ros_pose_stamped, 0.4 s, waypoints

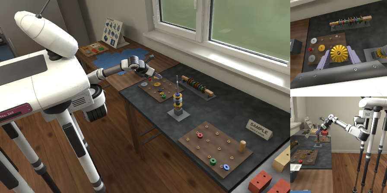R 710 208 216, 70 13 -71, 18 -98 -1, 52. Base. Camera 167 -838 902, 31 75 -58, 88 -47 -13
pose: {position: {x: 0.7105, y: 0.2081, z: 0.2165}, orientation: {x: -0.920, y: -0.081, z: -0.381, w: 0.038}}
gripper: {position: 0.0517}
base: {forward: 0.0000, left: 0.0000, turn_left: 0.000}

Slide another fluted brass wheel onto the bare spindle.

pose: {position: {x: 0.7105, y: 0.0723, z: 0.3161}, orientation: {x: -0.924, y: -0.021, z: -0.382, w: 0.011}}
gripper: {position: 0.0478}
base: {forward: 0.0000, left: -0.0002, turn_left: 0.000}
